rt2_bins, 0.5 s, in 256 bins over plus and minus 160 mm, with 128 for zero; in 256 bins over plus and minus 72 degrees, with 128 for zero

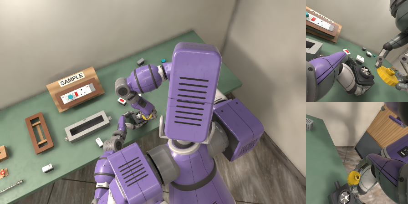R 401 -26 107, 0 0 -100, -82 -58 0, 42, tips 16 17 124, 24 74 126, 6 74 125, -10 44 55. L 439 16 35, 3 -89 -45, -100 -3 0, 56, tips 15 -10 124, 21 -81 125, 3 -81 125, -13 -81 122. Base. Camera -155 229 1210, 47 -24 -85, -49 -87 -2

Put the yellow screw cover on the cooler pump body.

0 152 147 119 128 128 128 184 128 128 128 128 128 128 128 128 128 128 128 128 128 128 128 128 128 128 145 128 128 128 128 128 128 128 128 128 128 128 128 128 128 128
